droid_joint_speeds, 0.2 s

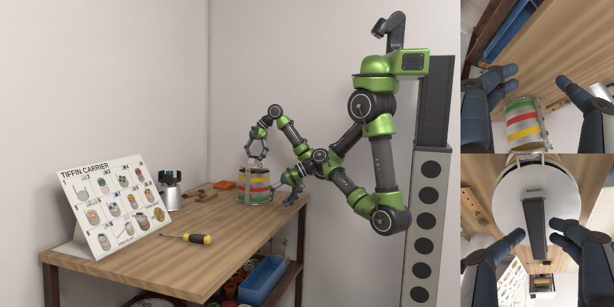R joints -3 31 111 12 -100 -162, 618 -121 1035, 0 33 -94, -100 2 0, 32, tips 0 -25 145, 12 24 147, -12 24 147. L joints -31 -21 143 -46 -78 -109, 419 130 910, 48 -12 -87, 70 65 30, 50, tips 0 34 145, 12 -34 147, -12 -33 146. Torso joints 558. Base. Camera -31 1650 1342, 40 -90 -15, -91 -40 2

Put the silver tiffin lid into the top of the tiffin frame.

[0.07, -0.01, 0.02, 0.15, 0.03, 0.07, 0.74, 0.000, 0.000, 0.000, 0.000, 0.000, 0.000, 0.000, 0.000, 0.000, 0.00, 0.00, 0.00, 0.00, 0.00, 0.00, 0.60, 0.000, 0.000, 0.000, 0.000, 0.000, 0.000, 0.000, 0.000, 0.000, 0.000, 0.000, 0.000, 0.00]
